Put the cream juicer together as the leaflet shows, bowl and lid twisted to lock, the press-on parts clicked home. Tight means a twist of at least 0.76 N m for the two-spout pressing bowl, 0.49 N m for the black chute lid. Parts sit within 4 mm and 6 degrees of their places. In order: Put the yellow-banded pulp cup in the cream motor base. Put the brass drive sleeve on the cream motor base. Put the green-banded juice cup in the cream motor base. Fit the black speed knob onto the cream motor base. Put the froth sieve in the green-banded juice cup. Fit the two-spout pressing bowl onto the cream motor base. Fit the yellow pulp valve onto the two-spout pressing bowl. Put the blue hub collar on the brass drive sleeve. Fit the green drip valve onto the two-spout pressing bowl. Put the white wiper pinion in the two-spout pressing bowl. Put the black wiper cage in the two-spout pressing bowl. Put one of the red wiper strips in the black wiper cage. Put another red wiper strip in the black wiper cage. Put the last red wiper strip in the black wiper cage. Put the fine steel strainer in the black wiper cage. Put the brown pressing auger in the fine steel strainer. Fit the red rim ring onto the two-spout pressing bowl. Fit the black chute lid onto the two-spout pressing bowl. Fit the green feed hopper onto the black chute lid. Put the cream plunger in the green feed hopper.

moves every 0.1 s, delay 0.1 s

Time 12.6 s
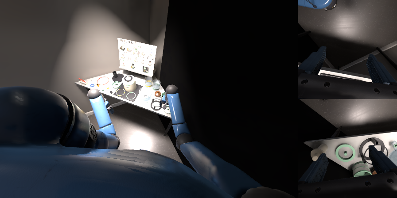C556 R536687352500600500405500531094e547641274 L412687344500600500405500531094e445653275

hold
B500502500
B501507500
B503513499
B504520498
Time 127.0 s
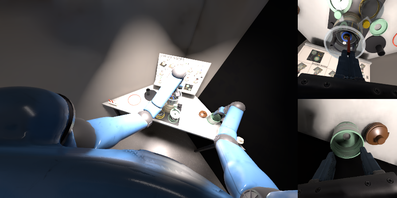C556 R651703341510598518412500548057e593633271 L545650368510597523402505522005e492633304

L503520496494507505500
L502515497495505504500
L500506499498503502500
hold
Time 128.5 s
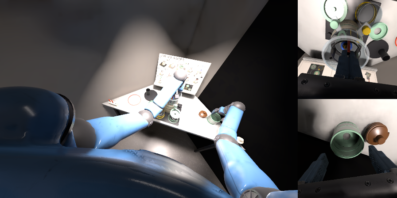C556 R651703341510598518412500548094e593633272 L547660367505599515405500531005e493632304

L500506499
L500506499
L500505500
L499505500
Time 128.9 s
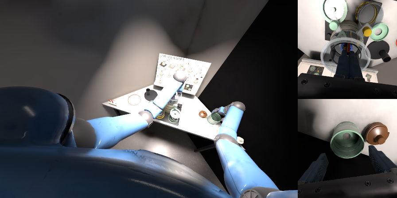C556 R651703341510598518412500548094e593633272 L547662367505599515405500531005e492633304

L499505500
L500505500
L500505500
L500505499
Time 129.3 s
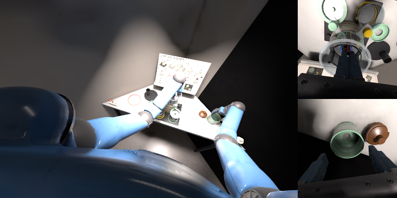C556 R651703341510598518412500548094e593633272 L547665367505599515405500531005e492633303

L500505499
L500505500
L500505500
L500505500
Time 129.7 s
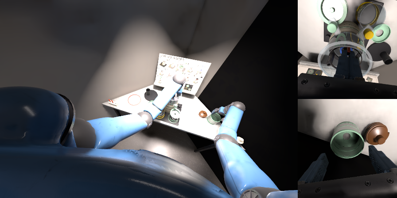C556 R651703341510598518412500548094e593633272 L547667367505599515405500531005e492634303

L500505500
L499505500
L499506499
L500506499
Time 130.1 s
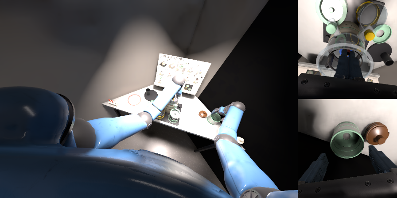C556 R651703341510598518412500548094e593633272 L547670367505599515405500531005e491634302

L500505500
L500505500
L500504500
hold
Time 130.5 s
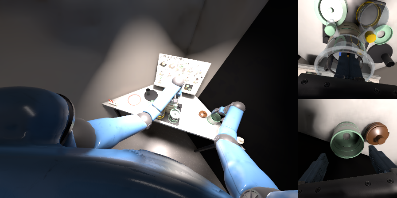C556 R651703341510598518412500548094e593633272 L547672367505599515405500531005e491635302

hold
L499500500500500500510
L499500500500500500508
hold
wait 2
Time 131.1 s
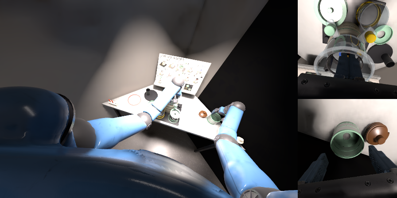C556 R651703341510598518412500548094e593633272 L547672367505599515405500531012e491635302

hold
L500491500
L500476500
L495467501
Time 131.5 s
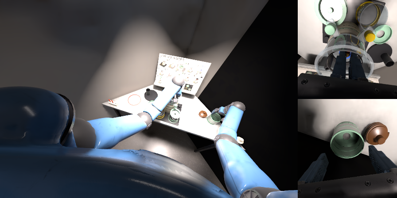C556 R651703341510598518412500548094e593633272 L547669367505599515405500531013e491634302

L488467504
L478478509
L468495514
L460510515500496500500
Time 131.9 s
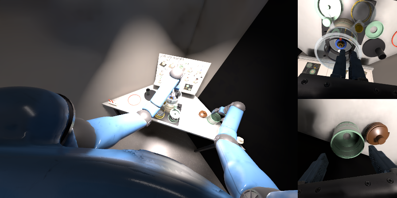C556 R651703342510598518412500548094e593633272 L539658370505599515405500531013e490633305

L455517513499490500500
L453519511498486501500
L453519509499484501500
L452517507499483500500
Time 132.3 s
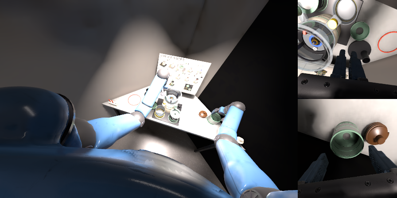C556 R651703341510598518412500548094e593633272 L520665375502599514401500515013e481638305

L451517505499483500500
L451516505499484500500
L451516505498484500500
L451516505498483500500
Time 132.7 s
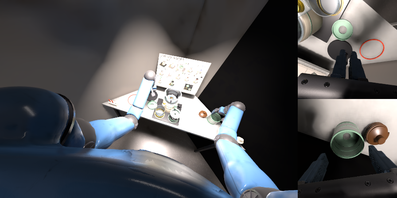C556 R651703341510598518412500548094e593633272 L498673378500599512401501489013e470643302

L451516504498483501500
L451515504499484500500
L451515504499484500500
L451515503499483500500
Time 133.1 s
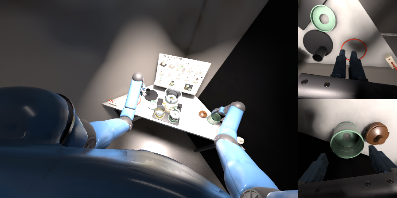C556 R651703341510598518412500548094e593633272 L476680380497600509407501464013e461645300

L451516503499483500500
L451515504499484500500
L451515504499484499500
L451515504499484499500
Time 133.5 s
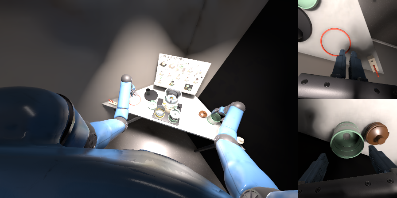C556 R651703341510598518412500548094e593633272 L454687381496600506419500442013e454646299

L451515504499483500500
L452515504499483500500
L452516503499484499500
L451516504499484499500
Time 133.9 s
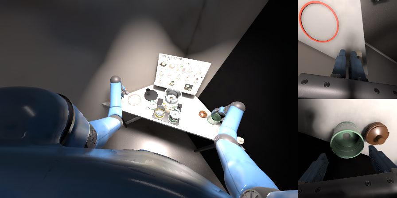C556 R651703341510598518412500548094e593633272 L432695383496600503436500423013e447644302

L452517504499484499500
L456516504500483499500
L463515503500483499500
L475511501500488500500
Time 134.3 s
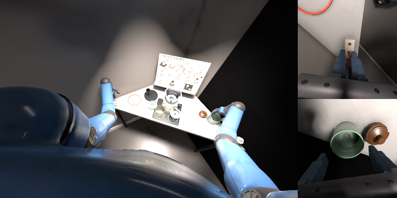C556 R651703341510598518412500548094e593633272 L412702385498600501458500409013e438640307

L489504500500494500500
hold
hold
hold
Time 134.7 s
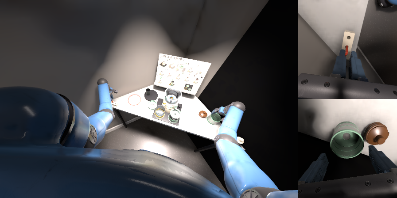C556 R651703341510598518412500548094e593633272 L407704385499600501466500406013e434638309

hold
L500504500500501500509
L500507500
L500508501
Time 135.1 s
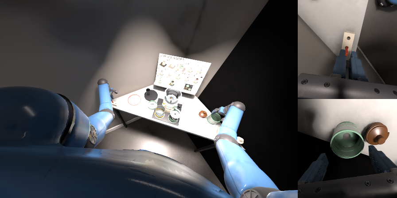C556 R651703341510598518412500548094e593633272 L407705385499600501466500406013e435638309

L500508501
L500512500
L500515500
L500514499
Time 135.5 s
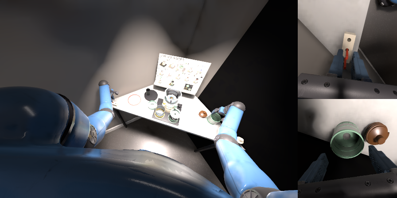C556 R651703341510598518412500548094e593633272 L407710385499600501465500406022e434638310

L500510500
L500506500
hold
hold
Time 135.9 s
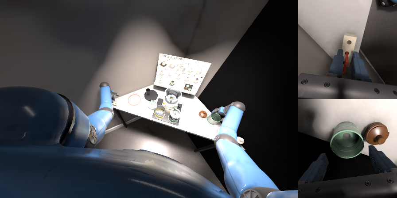C556 R651703341510598518412500548094e593633272 L407714385499600501465500406022e434637311

hold
L500499500500500500478
hold
hold
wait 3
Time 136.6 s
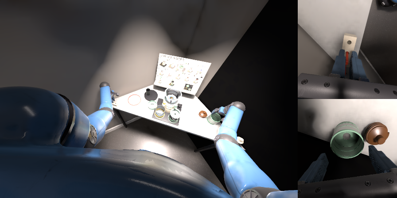C556 R651703341510598518412500548094e593633272 L407714385499600501465500406008e434637311

hold
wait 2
L500498499
L500491499
L500479500
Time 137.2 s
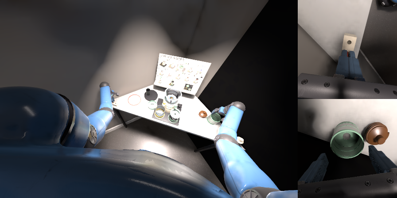C556 R651703341510598518412500548094e593633272 L407714385499600501465500406005e434637311

L504468500500501500500
L512462498499503500500
L523461497499505500500
L534465498500505500500
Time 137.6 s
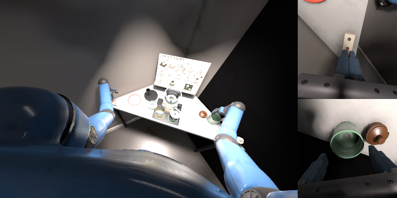C556 R651703341510598518412500548094e593633272 L409701385498600501464500407005e436639309

L542471497500505500500
L546475496499506500500
L547479496499506500500
L548480497500506499500
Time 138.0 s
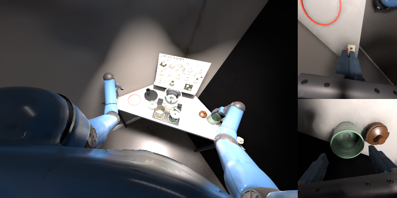C556 R651703341510598518412500548094e593633272 L426687384498600501456500410005e443642306

L549481497500506499500
L549482497502505500500
L548482498504505499500
L549481499506506499500
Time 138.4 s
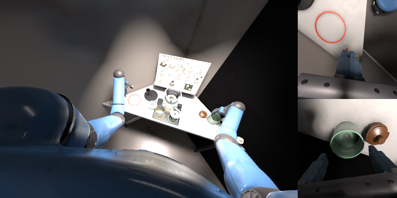C556 R651703341510598518412500548094e593633272 L448679383498600503448501414005e451643304

L549481499507506499500
L548481499507505498500
L548481499507505497500
L549480500506506497500
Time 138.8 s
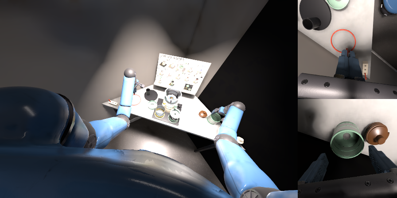C556 R651703341510598518412500548094e593633272 L470671382500599513441511420005e458644302

L548480500505506497500
L548479500505506497500
L548479500504506497500
L548479500504505498500
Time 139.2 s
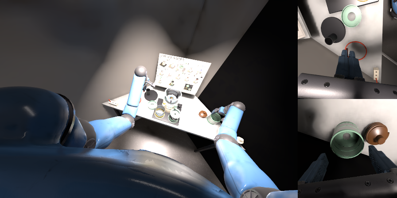C556 R651703341510598518412500548094e593633272 L492662382506598521435520427005e466643303

L548478501503505498500
L548478501502506497500
L547477501502505497500
L546477502501504498500
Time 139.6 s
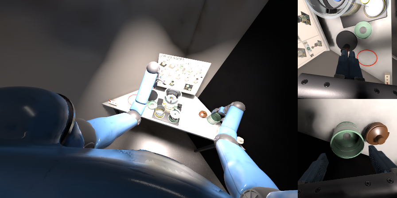C556 R651703341510598518412500548094e593633272 L513652383511596525430525433005e476638308

L546476504500503498500
L545474505499501498500
L539479504497500499500
L528489503496500501500
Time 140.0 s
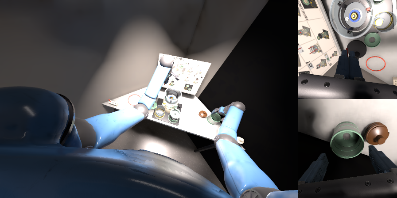C556 R651703341510598518412500548094e593633272 L534641385514596525428527436005e488628314

L516502502494500504500
L506515500491500506500
L501522499489500508500
L500524498488500508500
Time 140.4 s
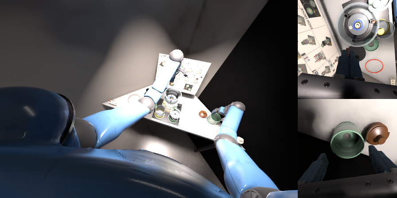C556 R651703341510598518412500548094e593633272 L542642385508599515427516434005e494619319

L501527498491500506500
L500534499496500503500
L500528499499500501500
L499513499
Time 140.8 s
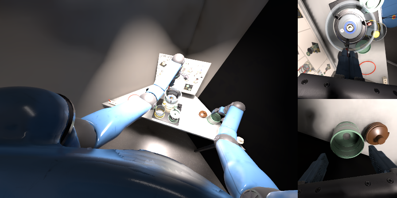C556 R651703341510598518412500548094e593633271 L543655385499600501426500433005e497614321

L500502500
hold
hold
hold
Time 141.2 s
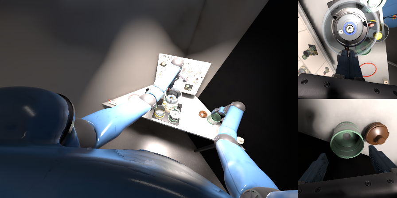C556 R651703341510598518412500548094e593633272 L543658385499600501426500433005e497615321

hold
L499501499
L499503499
L499505499
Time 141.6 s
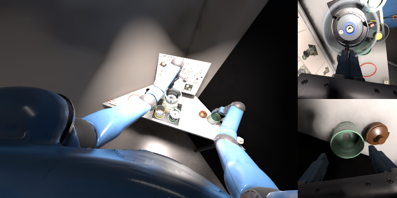C556 R651703341510598518412500548094e593633272 L543659385499600501426500433005e496615321

L499506500
L500505500
L500505500
L500505499
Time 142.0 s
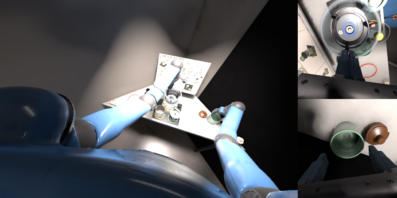C556 R651703341510598518412500548094e593633272 L543661385499600501426500433005e496616321

L500505499
L500505500
L500505500
L500505500
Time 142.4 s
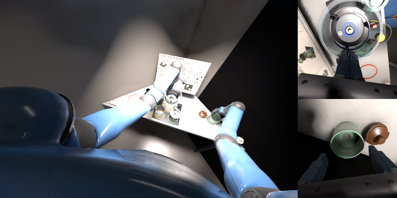C556 R651703341510598518412500548094e593633272 L543664385499600501426500433005e496616320

L500505500
L500505500
L499505500
L499505499
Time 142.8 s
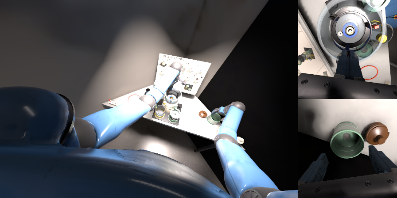C556 R651703341510598518412500548094e593633272 L543666385499600501426500433005e496617320

L500505499
L500505500
L500505500
L500505500
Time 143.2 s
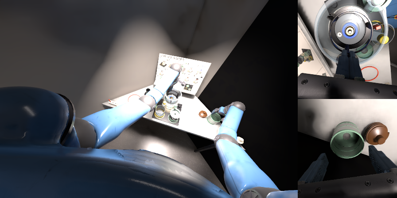C556 R651703341510598518412500548094e593633272 L543669385499600501426500433005e496617320

L500505500
L500505500
L500505500
L499505499
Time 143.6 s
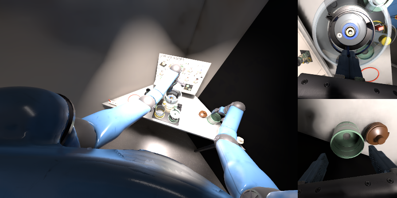C556 R651703341510598518412500548094e593633272 L543671385499600501426500433005e496617320

L499505499
L500503500
hold
L500501500
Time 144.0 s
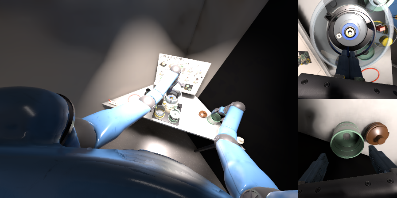C556 R651703342510598518412500548094e593633272 L543673385499600501426500433005e496617320

hold
L500501500500500500510
L500501500500500500508
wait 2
L500498500
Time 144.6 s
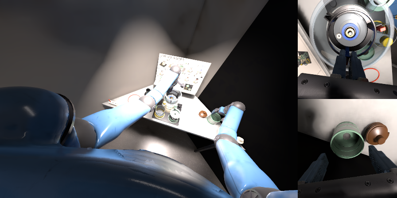C556 R651703341510598518412500548094e593633272 L543673385499600501426500433013e495617320

L499485500
L498470500
L494465499
L487470499
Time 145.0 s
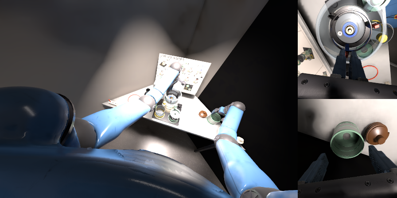C556 R651703341510598518412500548094e593633272 L542665385499600502426500433013e495617320

L475486499
L464504500
L455514500
L451516500
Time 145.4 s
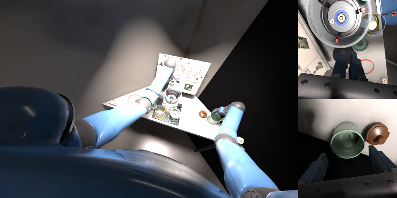C556 R651703341510598518412500548094e593633272 L529661385499600502426500433013e490622319

L450516501501499500500
L450516501501498501500
L450517500501496502500
L450517501501494502500
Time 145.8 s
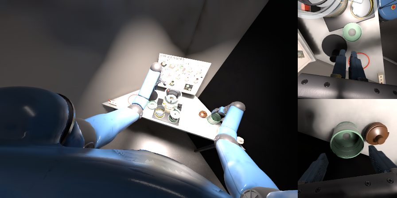C556 R651703341510598518412500548094e593633272 L507668385499600503428501431013e478632314

L450516502501493503500
L450515502502493503500
L450515501502494502500
L450516501502494502500
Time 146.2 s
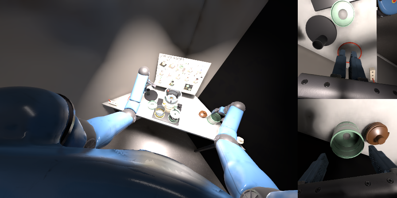C556 R651703341510598518412500548094e593633272 L485676385495600505435500424013e467639310

L449516502502493503500
L450516502502493503500
L450516501502494503500
L450515502502494503500
